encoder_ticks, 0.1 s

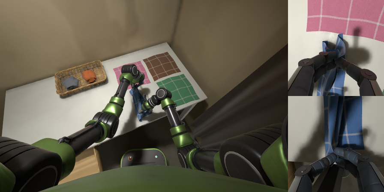R joints -13 -2 93 53 -93 83, 419 -20 872, 1 23 -97, 35 -91 -22, 0, tips 0 -6 142, 12 5 145, -12 5 145. L joints -18 24 68 24 -69 122, 620 27 895, 3 16 -99, 35 -93 -14, 0, tips 0 6 143, 12 -6 145, -12 -6 145. Torso joints 737. Base. Head -3 62. Camera 99 -4 1724, 47 -2 -88, -5 -100 0
1898,2028,3110,2648,990,2996,0,0,-6,142,12,5,145,-12,5,145,1844,2323,2819,2317,1262,3438,0,0,6,143,12,-6,145,-12,-6,145,737,0,0,2048,2014,2753

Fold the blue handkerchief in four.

1904,2031,3099,2650,988,2986,0,0,2,138,12,-2,142,-12,-3,142,1841,2329,2802,2318,1271,3437,0,0,-3,138,12,2,141,-12,2,141,737,0,0,2048,2013,2753
